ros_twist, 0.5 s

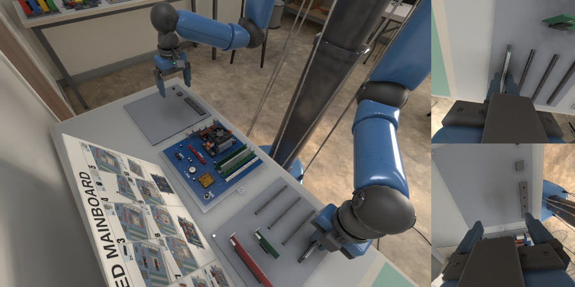R 411 -279 126, 0 0 -100, -100 0 0, 94. L 390 356 30, 0 0 -100, 0 -100 0, 16. Base. Camera 675 271 556, -40 -47 -78, -78 62 3

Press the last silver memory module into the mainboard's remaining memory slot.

right_twist: {linear: {x: 0.000, y: 0.000, z: 0.000}, angular: {x: 0.00, y: 0.00, z: 0.00}}
right_gripper: {position: 0.094}
left_twist: {linear: {x: 0.000, y: 0.000, z: -0.001}, angular: {x: 0.00, y: -0.01, z: 0.00}}
left_gripper: {position: 0.000}
cmd_vel: {linear: {x: 0.000, y: 0.000}, angular: {z: 0.000}}
